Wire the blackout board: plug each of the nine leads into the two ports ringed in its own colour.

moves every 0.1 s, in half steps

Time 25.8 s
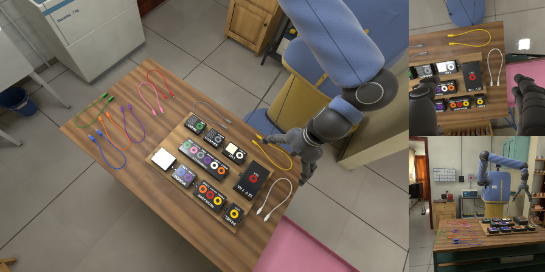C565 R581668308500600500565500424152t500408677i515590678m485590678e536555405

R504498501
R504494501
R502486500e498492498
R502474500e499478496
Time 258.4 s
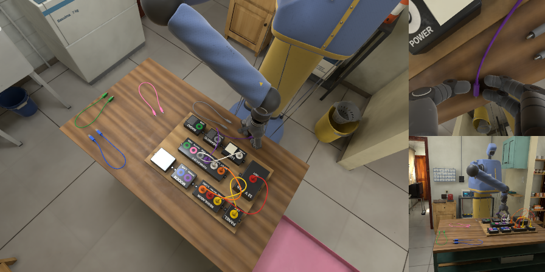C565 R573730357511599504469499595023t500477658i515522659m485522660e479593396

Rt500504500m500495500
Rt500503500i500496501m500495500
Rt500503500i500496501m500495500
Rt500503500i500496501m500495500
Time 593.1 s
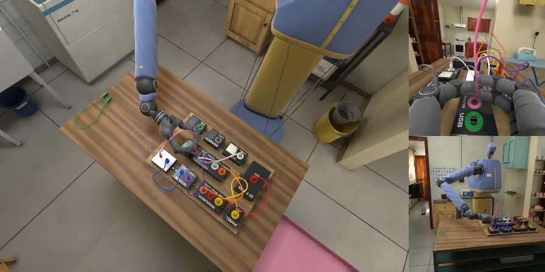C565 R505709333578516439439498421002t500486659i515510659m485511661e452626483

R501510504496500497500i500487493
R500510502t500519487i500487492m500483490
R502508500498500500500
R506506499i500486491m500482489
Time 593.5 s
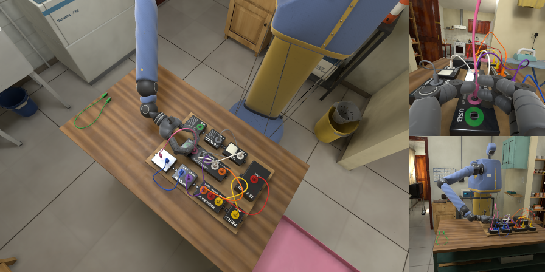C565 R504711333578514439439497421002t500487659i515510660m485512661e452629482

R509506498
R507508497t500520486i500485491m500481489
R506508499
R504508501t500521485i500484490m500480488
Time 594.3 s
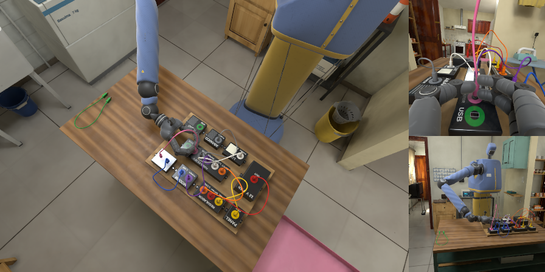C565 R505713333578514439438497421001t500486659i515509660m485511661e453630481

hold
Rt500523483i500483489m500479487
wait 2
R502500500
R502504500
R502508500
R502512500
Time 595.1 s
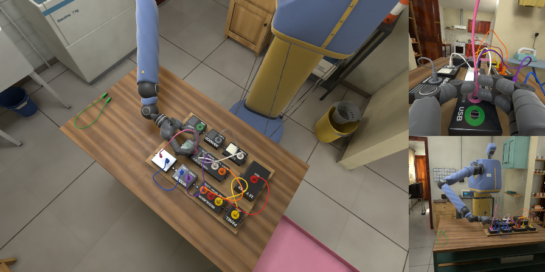C565 R505713333578514439439497421001t500486659i515509660m485511661e453631481

R502516500
R502518502
R502516500
R504520503
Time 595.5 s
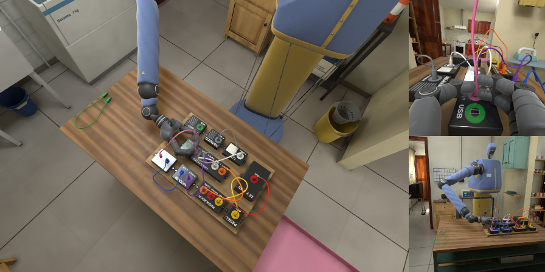C565 R505714333578513439439497421001t500486659i515509660m485511661e453632480

R504524503
R502526502
hold
R502498500500500500500
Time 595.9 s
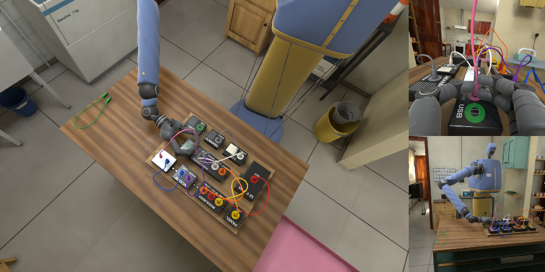C565 R505715332578513439439496421001t500486659i515509660m485511661e454632480

R502498502502500500500
hold
hold
hold
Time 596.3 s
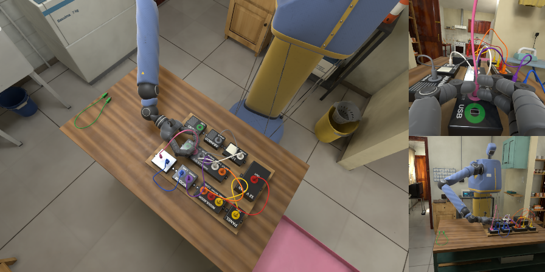C565 R505714332578514439439497421001t500486660i515509660m485511661e453632481

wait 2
R503500505t500522484i500484490m500480488
R503500505502500500500t500512491i500493495m500490493
Rt500498497i500507499m500504497
Rt500490500i500513501m500511499
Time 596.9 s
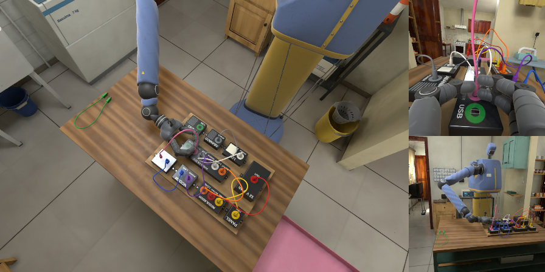C565 R505714332578514439439497421002t500486659i515510659m485512661e453631481

Rt500488500i500514501m500512499
Ri500510501m500512500
Rt500497500i500504500m500509500
hold
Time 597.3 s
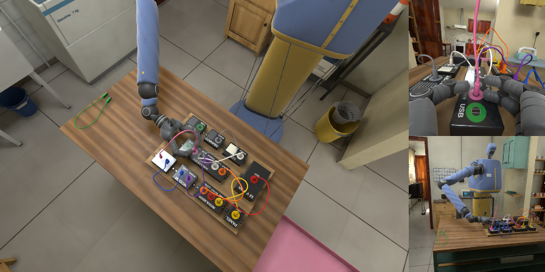C565 R505715333578514439439497421025t500475659i515523660m485523659e453631481

Ri500499500m500504501
R502498502m500502501
Rm500501501
R499498504m500500501
R493498507m500499501
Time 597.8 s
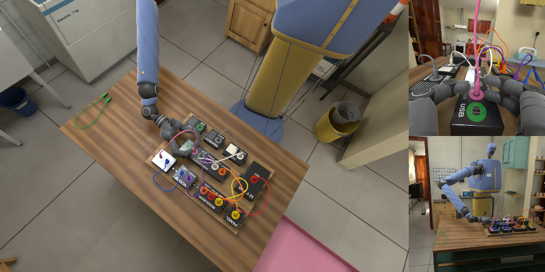C565 R505715333578514439439497421026t500476659i515522660m485526660e453631481

R480498516m500498501
R470492529m500497500
R460480537m500497500
R458456536m500497499
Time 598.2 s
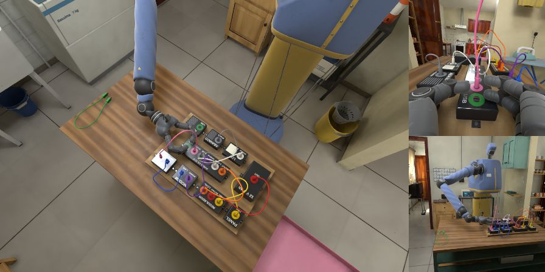C565 R499713338578514439439497421025t500476659i515522660m485524661e452629486

R463426531e488456538
R470398527e487446542
R475376521e488442547
R476366520e490442547
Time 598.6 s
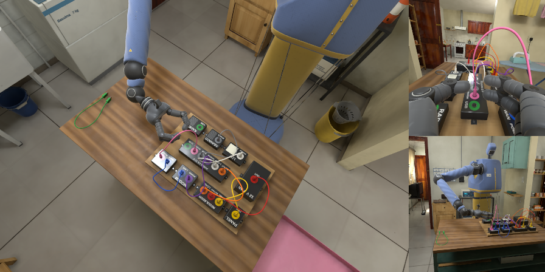C565 R491693344578514439438497421024t500476659i515522660m485522660e450617496

R478370520e493446544
R478384518e496456538
R485410513e499472526
R490438508e500482518
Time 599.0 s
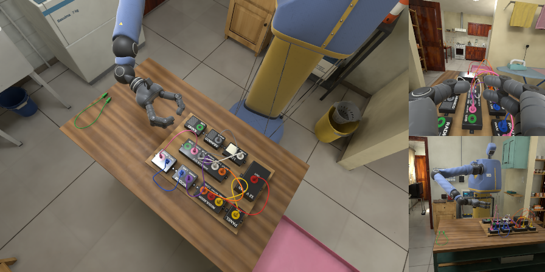C565 R486670347578515439439497421024t500476659i515522660m485522660e449606506

R497468504
R502488502
hold
hold
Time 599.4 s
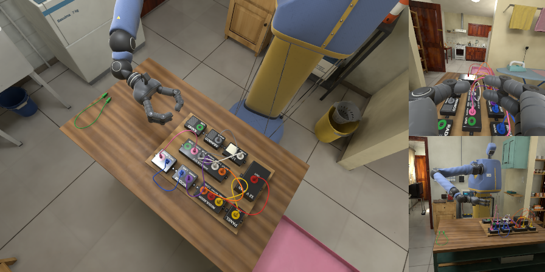C565 R485666348578514439439497421024t500476659i515522660m485522660e449605507

hold
hold
R502496500 B497497500
B491491501
B484484501
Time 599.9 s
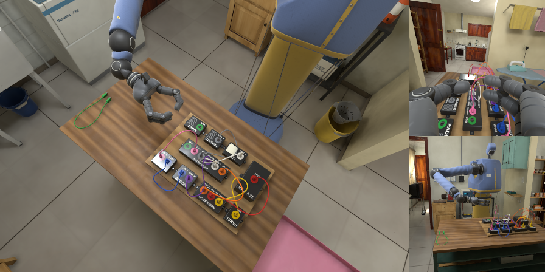C565 R485666349578514439439497421024t500476659i515522660m485522660e448605509

B477477501
B472471502
B467466502
B463463502
